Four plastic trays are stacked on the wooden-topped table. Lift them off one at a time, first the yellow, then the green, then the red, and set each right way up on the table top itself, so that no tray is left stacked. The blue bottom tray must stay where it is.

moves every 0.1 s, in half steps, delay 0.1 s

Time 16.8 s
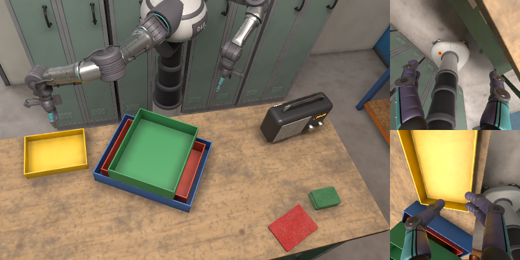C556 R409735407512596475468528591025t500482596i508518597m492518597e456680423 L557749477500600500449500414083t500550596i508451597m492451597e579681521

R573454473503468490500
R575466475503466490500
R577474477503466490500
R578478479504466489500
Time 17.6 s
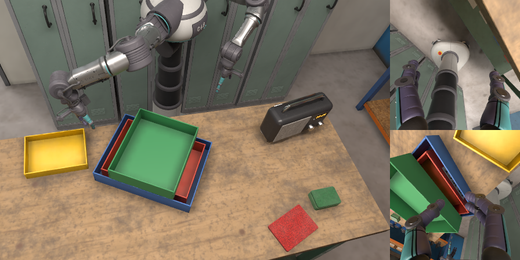C556 R442722398535593491432532566025t500482596i508518597m492518597e475666422 L557749477500600500449500414083t500550596i508451597m492451597e579681521

R575494491503466490500
R574496493503468490500
R566498494503470490500
R556502498503474492500
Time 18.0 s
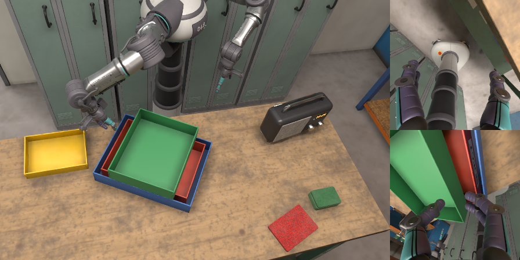C556 R459721396543590503420536548025t500482596i508518597m492518597e483663423 L557749477500600500449500414083t500550596i508451597m492451597e579681521

R544510500501480494500
R530514500501486496500
R516510500500492498500
hold
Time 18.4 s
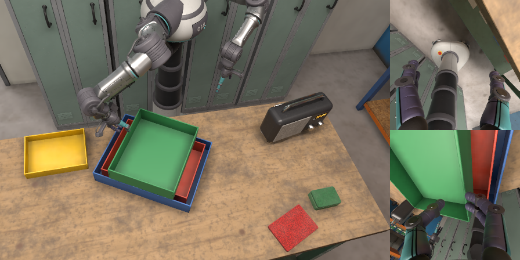C556 R467723396546588511416539538025t500482596i508518597m492518597e487663423 L557749477500600500449500414083t500550596i508451597m492451597e579681521

hold
R498502500
R498520500
R500542500
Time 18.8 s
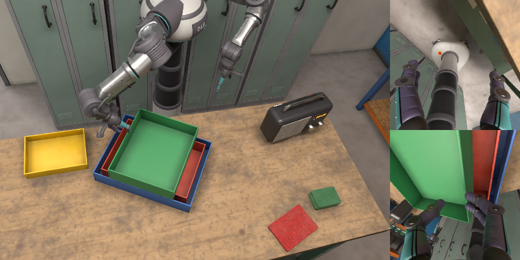C556 R468724396546588510416539537025t500482596i508518597m492518597e488663423 L557749477500600500449500414083t500550596i508451597m492451597e579681521

R500558500
R500562502
R500550502
R500534500
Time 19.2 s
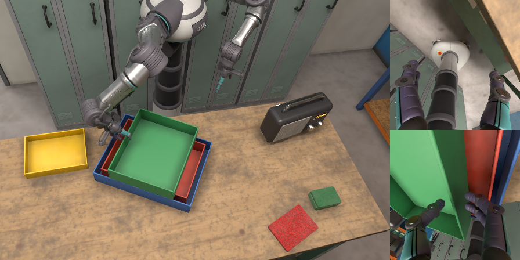C556 R468736396546588510416539537025t500482596i508518597m492518597e486668421 L557749476500600500449500414083t500550596i508451597m492451597e579681521

R500516500
hold
R500500500
hold
Rt500502500i500497500m500498500
Rt500506500i500494500m500494500
hold
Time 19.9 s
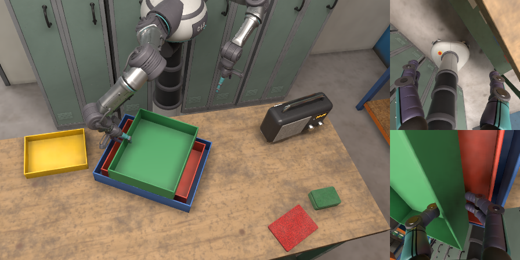C556 R468740396546588510416539537024t500482596i508517597m492517597e484671420 L557749477500600500449500414083t500550596i508451597m492451597e579681521

Rt500506500i500494500m500494500
Rt500506500i500494500m500494500
Rt500506500i500494500m500494500
Rt500506500i500494500m500494500
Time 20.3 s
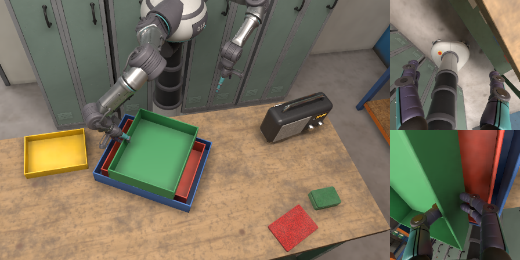C556 R468740396546588510416539537010t500489596i508510597m492511597e484671420 L557749477500600500449500414083t500550596i508451597m492451597e579681521

Rt500506500i500494500m500494500
R500498500t500503499i500498499m500498499
R500490500t500513493i500489495m500489495
R500480502t500523483i500480488m500481488
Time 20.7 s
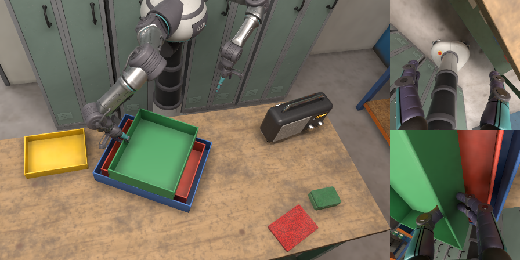C556 R468739395546588510416539537003t500493597i508507598m492507598e484671420 L557749477500600500449500414083t500550596i508451597m492451597e579681521

R500474502t500528475i500474482m500475483
R500472500i500475483
R500480500
hold
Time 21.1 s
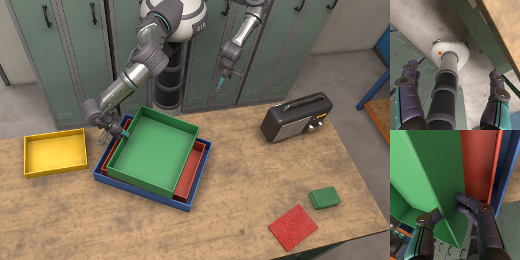C556 R468734395545589510415539537000t500495596i508506597m492506597e486668421 L557749476500600500449500414083t500550596i508451597m492451597e579681521

R498496502t500526477
R500496502499500496500
hold
R504498499
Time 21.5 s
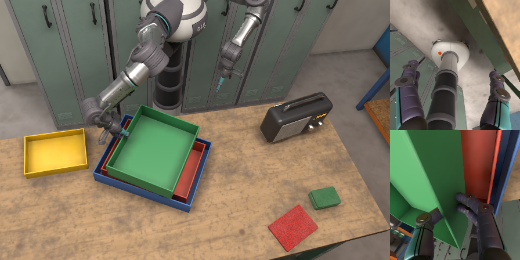C556 R468734396545588511416539537000t500495596i508506597m492506597e486668421 L557749476500600500449500414083t500550596i508451597m492451597e579681521

R519498493500502498500
R541496488500506498500
R566496482497510496500
R586498477497510496500
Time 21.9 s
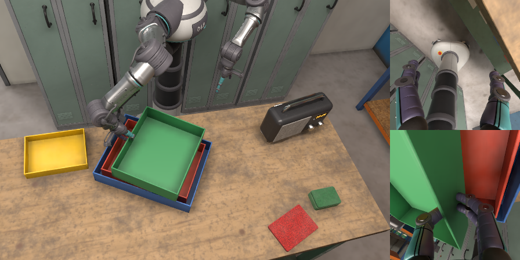C556 R474734394546588509417539540000t500495596i508506597m492506597e489667421 L557749476500600500449500414083t500550596i508451597m492451597e579681521

R598498478499512496500e551488517
R604496481499512496500e554488521
R609496486500512498500e556490524
R610496490498512498500
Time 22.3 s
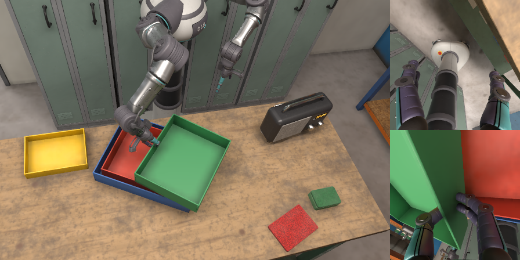C556 R493734389548588505421540546000t500495596i508506597m492506597e500665424 L557749476500600500449500414083t500550596i508451597m492451597e579681521

R608496494497512496500
R607496499499512496500
R607496503499512496500
R608496507497512496500
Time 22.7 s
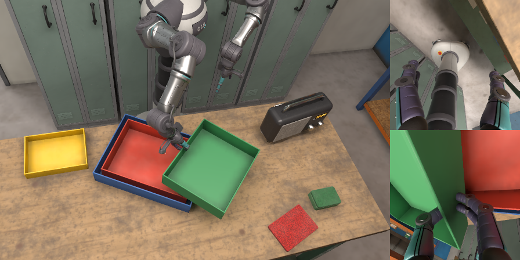C556 R520734388548588501426540554000t500494596i508506597m492506597e512665431 L557749476500600500449500414083t500550596i508451597m492451597e579681521

R609496510498512498500
R608498517498510498500
R604498519497510496500
R594504521497510496500
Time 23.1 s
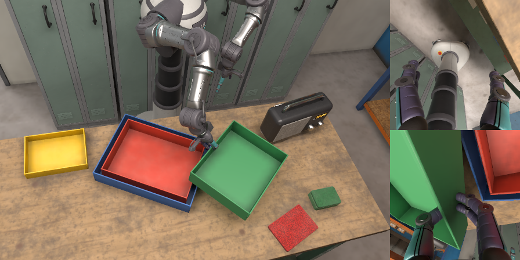C556 R544734390548587496431541559000t500494596i508506597m492505597e523667439 L557749476500600500449500414083t500550596i508451597m492451597e579681521

R569530516500508498500
R542556512500504498500
R521566505
R508564503
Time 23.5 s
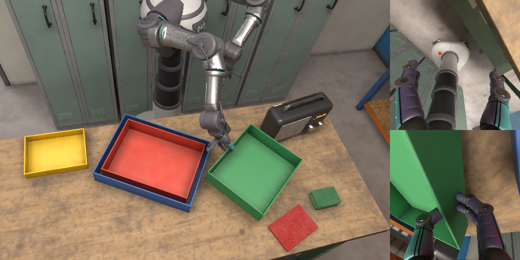C556 R557743394549587494434541563000t500494596i508506597m492505597e530673443 L557749476500600500449500414083t500550596i508451597m492451597e579681521

R502554502498502498500
R500542500t500527477i500475483m500477485
R500530500
R498518500
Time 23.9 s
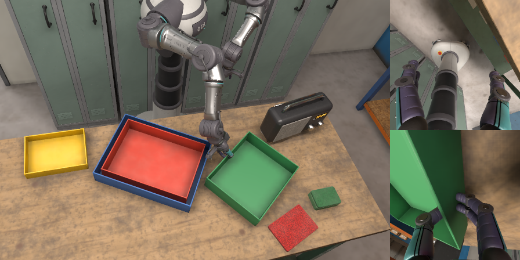C556 R558754394548587493434541563000t500494596i508506597m492505597e530682440 L557749476500600500449500414083t500550596i508451597m492451597e579681521

R498508500
hold
hold
hold
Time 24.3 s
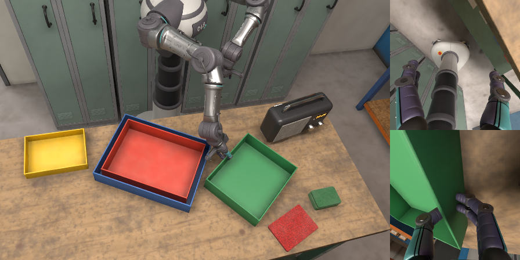C556 R558756394549587493434542563000t500494596i508506597m492505596e530684440 L557749477500600500449500414083t500550596i508451597m492451597e579681521

R500500500500500500500t500516490i500486493m500488494
Rt500501500i500499500m500499500
Rt500499500i500501500m500501500
hold
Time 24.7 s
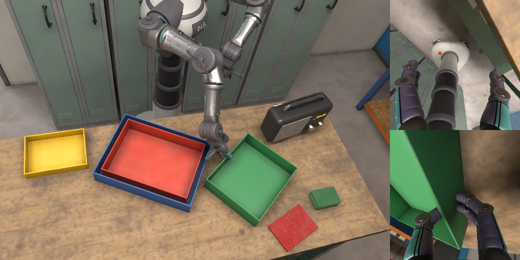C556 R558756394548587493434541563002t500493596i508506597m492506597e530684440 L557749477500600500449500414083t500550596i508451597m492451597e579681521

Rt500500499i500501500m500501500
Rt500500499i500501500m500501500
Rt500496500i500506500m500505500
Rt500494500i500507500m500507500
Ri500505500m500505500
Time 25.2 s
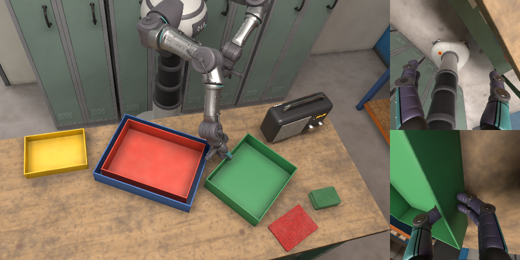C556 R558756394548587493434542563006t500491596i508509597m492508597e530684440 L557749477500600500449500414083t500550596i508451597m492451597e579681521

Rt500498500i500502500
hold
hold
R500486500
R500462500
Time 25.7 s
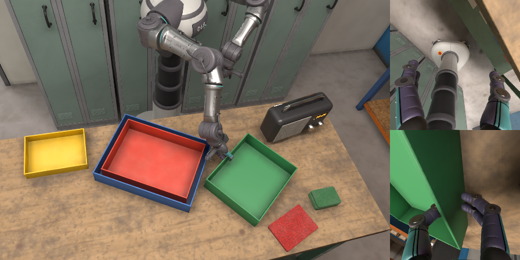C556 R558756394548587493434542563015t500487596i508513597m492513597e530684440 L557749477500600500449500414083t500550596i508451597m492451597e579681521

R498440500
R498424500
R481432497498498502500
R452456487499494506500
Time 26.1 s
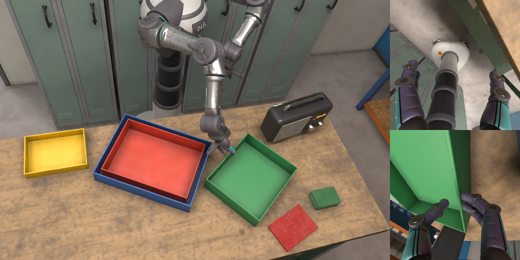C556 R558744394549587493434542563015t500487596i508513597m492513597e530676442 L557749477500600500449500414083t500550596i508451597m492451597e579681521

R424478481499490508500
R406490479497490510500
R398494482498490512500
R399494484498490512500
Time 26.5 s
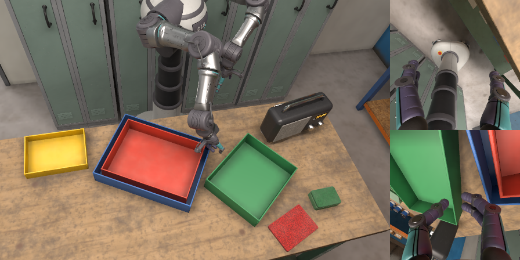C556 R543738390544590494429538558015t500487596i508513597m492513597e526670440 L557749476500600500449500414083t500550596i508451597m492451597e579681521

R397498489498490512500
R396498493498490512500
R396498497498488512500
R397498501500488512500
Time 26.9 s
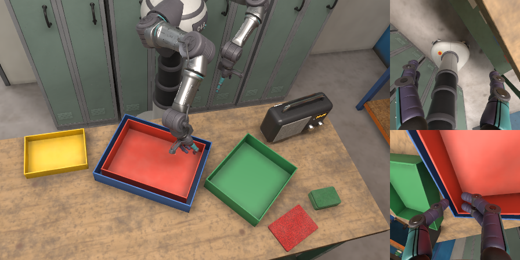C556 R520737387536593496421532552015t500487596i508513597m492513597e519668434 L557749477500600500449500414083t500550596i508451597m492451597e579681521

R398500505500490512500
R396500509498490514500
R397500513498488514500
R397500517498488512500
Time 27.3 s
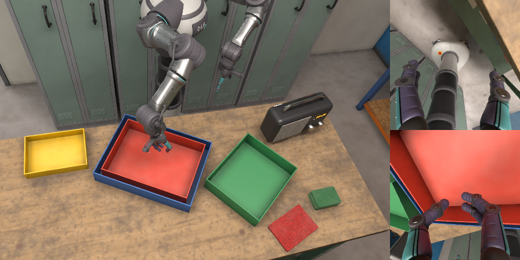C556 R498737388527596497414525545015t500487596i508513597m492513597e512667429 L557749477500600500449500414083t500550596i508451597m492451597e579681521

R400500521498488512500
R401502525498488514500
R405504528498490514500
R415504527498490512500
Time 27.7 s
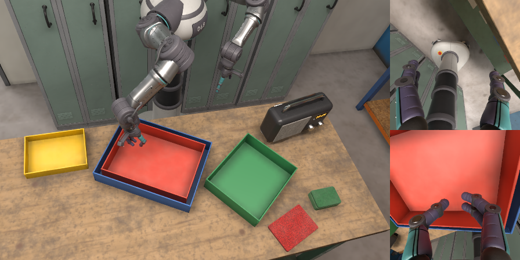C556 R475738393517598498408517537015t500487596i508513597m492513597e503666425 L557749477500600500449500414083t500550596i508451597m492451597e579681521

R429506525497492510500e462498489
R447510522497494508500
R466510515499496506500
R485504506
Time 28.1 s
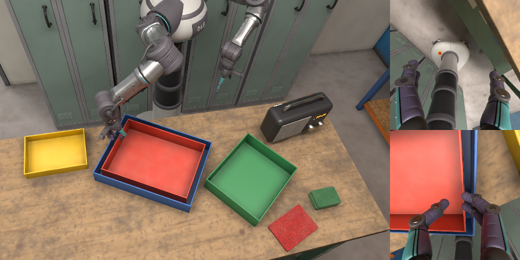C556 R459739398510599497405510531015t500487596i508513597m492513597e495666423 L557749477500600500449500414083t500550596i508451597m492451597e579681521

hold
hold
R502512500
R502522500
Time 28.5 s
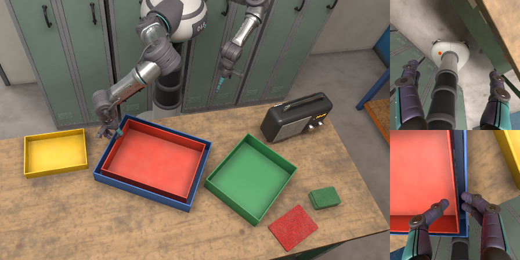C556 R457740399509600497405509530015t500487596i508513597m492513597e495667422 L557749477500600500449500414083t500550596i508451597m492451597e579681521

R500526500
R500526500
R504524499
R508522499
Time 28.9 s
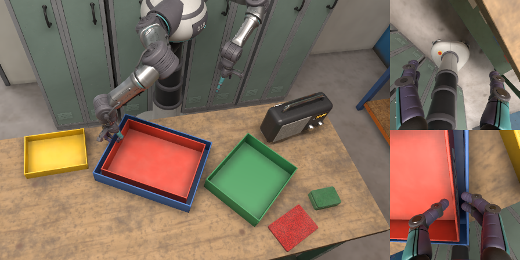C556 R458745399509600497405509530015t500487596i508513597m492513597e493669421 L557749477500600500449500414083t500550596i508451597m492451597e579681521

R516520496
R519516493
R516516496
R510516497i500499500
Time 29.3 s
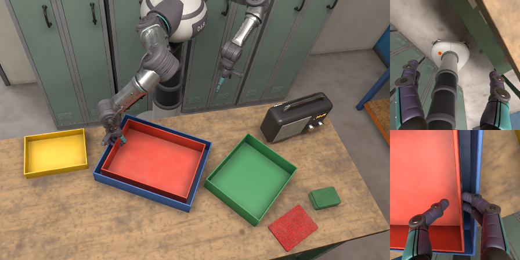C556 R460749398508600497405509530015t500487596i508513597m492513597e494671420 L557749477500600500449500414083t500550596i508451597m492451597e579681521

R504510499
Rm500499500
hold
hold
Rt500503500
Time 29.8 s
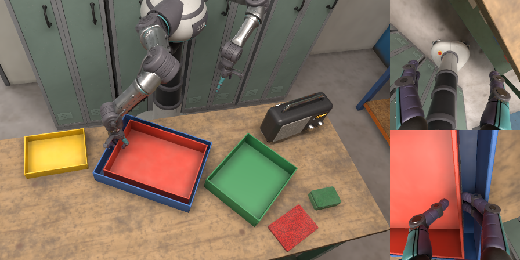C556 R462752398508600497405509530015t500487596i508513597m492513597e494672420 L557749477500600500449500414083t500550596i508451597m492451597e579681521

Rt500505500
Rt500505500
Rt500505500
Rt500505500
Rt500505500
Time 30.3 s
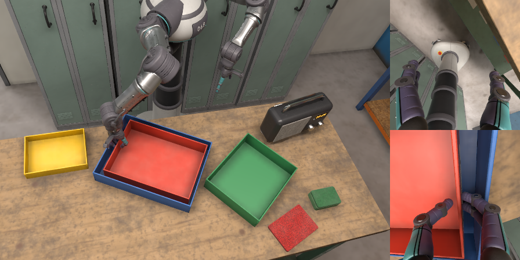C556 R462752398508600497405509530009t500493596i508513597m492513597e494672420 L557749477500600500449500414083t500550596i508451597m492451597e579681521

Ri500499500
Rt500507496i500493498m500493498
Rt500516488i500484493m500484493
Rt500522480i500477488m500477488
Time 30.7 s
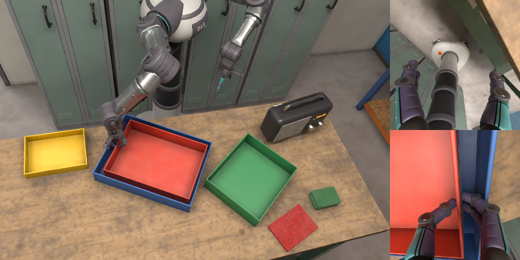C556 R462752398509600497405509530001t500498595i508511597m492511596e494672420 L557749477500600500449500414083t500550596i508451597m492451597e579681521

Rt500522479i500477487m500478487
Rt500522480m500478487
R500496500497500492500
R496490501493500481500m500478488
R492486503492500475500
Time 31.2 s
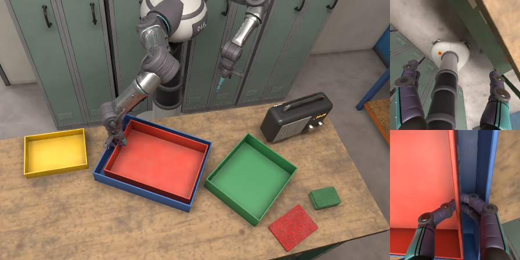C556 R462752397511599496405511530000t500500593i508509596m492509596e493672420 L557749476500600500449500414083t500550596i508451597m492451597e579681521

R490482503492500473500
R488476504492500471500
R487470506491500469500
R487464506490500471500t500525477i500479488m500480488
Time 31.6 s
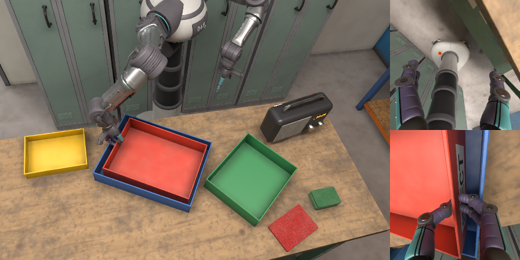C556 R460748398530595491409531529000t500498595i508508596m492509595e484669420 L557749476500600500449500414083t500550596i508451597m492451597e579681521

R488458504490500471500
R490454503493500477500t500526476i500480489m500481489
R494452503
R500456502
